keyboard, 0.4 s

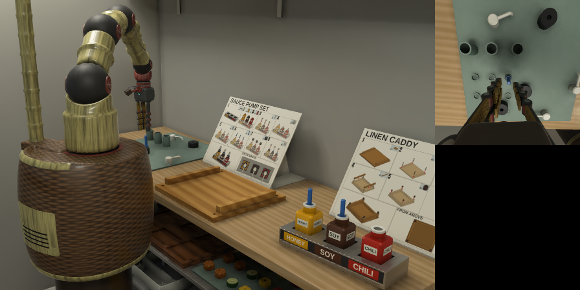R -327 551 2221, 0 100 -1, 67 -1 -74, 28. Base. Camera 664, 0 28 96, 100 0 0

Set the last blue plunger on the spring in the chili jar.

> d2 s1
